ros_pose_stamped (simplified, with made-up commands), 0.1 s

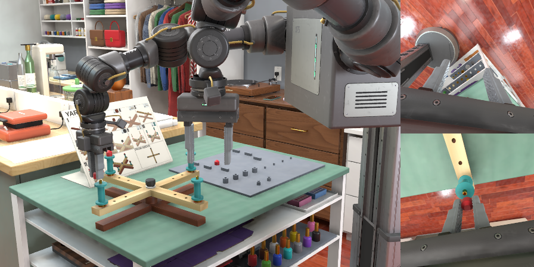R 667 -168 172, 0 -1 -100, -66 75 0, 19. L 401 260 335, 0 0 -100, 96 -27 0, 60. Base. Camera 509 1137 600, -10 -97 -24, -99 11 -1
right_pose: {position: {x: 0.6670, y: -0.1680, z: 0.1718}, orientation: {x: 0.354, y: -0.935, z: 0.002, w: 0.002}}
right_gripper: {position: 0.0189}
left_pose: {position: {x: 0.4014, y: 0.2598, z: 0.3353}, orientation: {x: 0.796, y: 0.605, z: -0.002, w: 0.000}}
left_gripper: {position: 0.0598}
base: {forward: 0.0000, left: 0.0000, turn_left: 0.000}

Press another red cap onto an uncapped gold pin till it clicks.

right_pose: {position: {x: 0.6614, y: -0.1751, z: 0.1686}, orientation: {x: 0.354, y: -0.935, z: 0.002, w: 0.001}}
right_gripper: {position: 0.0003}
left_pose: {position: {x: 0.4013, y: 0.2591, z: 0.3355}, orientation: {x: 0.796, y: 0.605, z: -0.001, w: 0.000}}
